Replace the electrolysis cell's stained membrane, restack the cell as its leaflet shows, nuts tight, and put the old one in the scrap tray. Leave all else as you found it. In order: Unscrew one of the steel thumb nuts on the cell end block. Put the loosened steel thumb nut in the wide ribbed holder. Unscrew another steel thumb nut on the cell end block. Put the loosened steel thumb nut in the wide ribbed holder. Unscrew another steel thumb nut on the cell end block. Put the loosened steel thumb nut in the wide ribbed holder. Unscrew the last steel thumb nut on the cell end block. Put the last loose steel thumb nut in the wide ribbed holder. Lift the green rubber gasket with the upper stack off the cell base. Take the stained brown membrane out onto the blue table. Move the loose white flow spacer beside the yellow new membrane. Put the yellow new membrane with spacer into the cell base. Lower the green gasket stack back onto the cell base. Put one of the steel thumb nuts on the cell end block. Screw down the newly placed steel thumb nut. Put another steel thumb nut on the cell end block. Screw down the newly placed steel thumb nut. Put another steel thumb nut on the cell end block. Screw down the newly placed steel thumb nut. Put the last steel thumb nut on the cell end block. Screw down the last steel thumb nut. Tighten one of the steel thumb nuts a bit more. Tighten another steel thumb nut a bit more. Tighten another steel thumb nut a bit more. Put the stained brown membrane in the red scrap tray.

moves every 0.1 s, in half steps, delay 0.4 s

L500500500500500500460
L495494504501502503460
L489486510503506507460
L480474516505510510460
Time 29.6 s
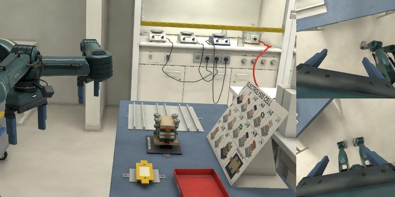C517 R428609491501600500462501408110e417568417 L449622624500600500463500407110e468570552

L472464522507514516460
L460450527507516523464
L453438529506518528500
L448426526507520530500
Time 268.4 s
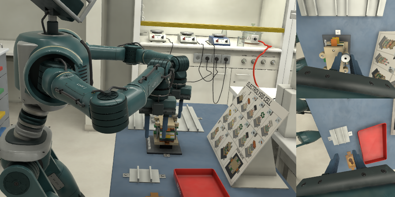C517 R516620526500600500600500502042e485577458 L538631608501600501595499469025e491580667

L501498498500618500500
L501498498498618499500
L500498500498618499500
L500498500498616499500
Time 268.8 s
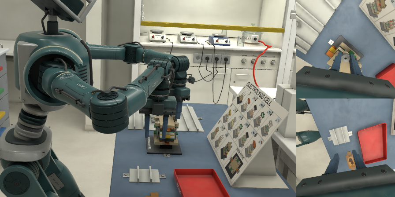C517 R516620526500600500600500502042e485577458 L538631608501600500540500409025e491579667

L500498500500592500500
L500498500500548500500
hold
hold
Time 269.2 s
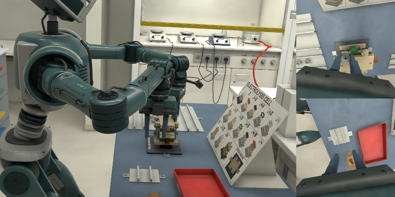C517 R516620526500600500600500502042e485577458 L538631608501600500458501409025e491579667

hold
L500498500500500500514
L500498500500500500508
hold
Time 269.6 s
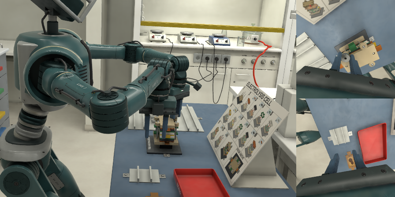C517 R516620526500600500600500502042e485577458 L538631608501600500432501427025e491578667

hold
L500502500500474500500
L500502500500430500500
L500500500500398500500
L500500500500386500500
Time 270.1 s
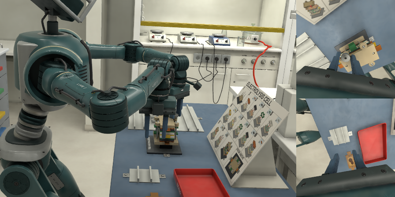C517 R516620526500600500600500502042e485577458 L538631608501600500432501427033e491578667

L500500500500384500500
L500500500500384500500
L500500500500384500500
L500500500500384500500
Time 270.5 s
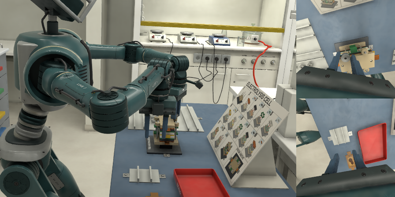C517 R516620526500600500600500502042e485577458 L538631608501600500468501405033e491579667

L500500500500384500500
L500500500500382500500
L500500500500384500500
L500500500500384500500
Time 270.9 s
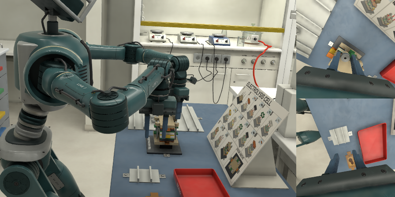C517 R516620526500600500600500502042e485577458 L538631608501600500549500413033e491579667

L500500500500384500500
L500500500500384500500
L500500500500384500500
L500500500500384500500
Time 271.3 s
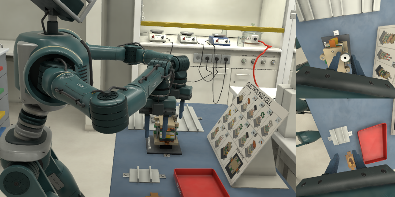C517 R516620526500600500600500502042e485577458 L538631608501600500597499477033e491580667

L500500500502384501500
L500500500502384501500
L498500499500384500500
L499500502500384500500
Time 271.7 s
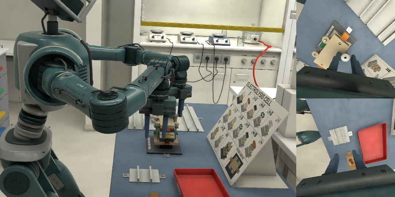C517 R516620526500600500600500502042e485577458 L538631608501600500582500557033e491582667

L499500502500384500500
L500500500502384501500
L501500498502384501500
L501500498500384500500
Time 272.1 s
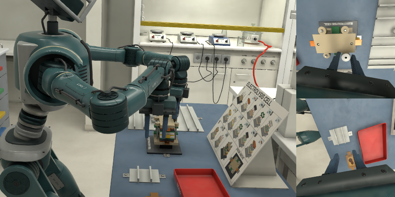C517 R516620526500600500600500502042e485577458 L538631608500600500513500599033e491583666

L500502500500384500500
L499502502502384501500
L500500500502384501500
L500500500502384501500
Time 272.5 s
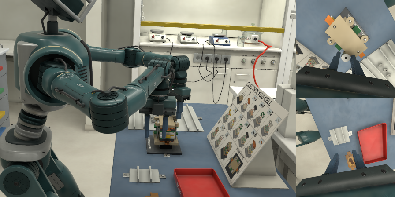C517 R516620526500600500600500502042e485577458 L538631608500600499436501576033e491584666

L500500500500408500500
L500500500500452500500
hold
hold
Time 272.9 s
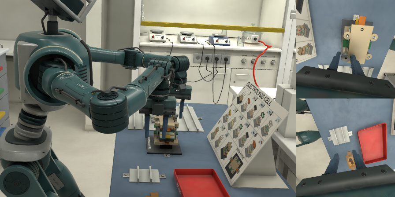C517 R516620526500600500600500502042e485577458 L538631608501600500400501504033e490586666

L500500500500500500467
hold
hold
hold
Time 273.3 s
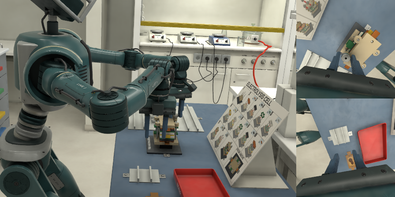C517 R516620526500600500600500502042e485577458 L538631608501600500407501462033e490587666

L500500500500508500500
L500500500500548500500
L500500500500590500500
L500500500500612500500
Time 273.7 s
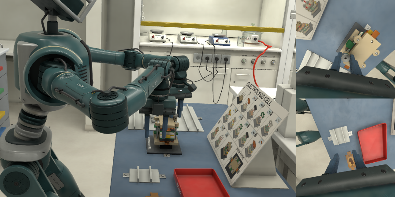C517 R516620526500600500600500502042e485577458 L538631608501600500407500462025e490587666

L502500501498614499500
L502500501498616499500
L502500501498616499500
L502500501498616499500
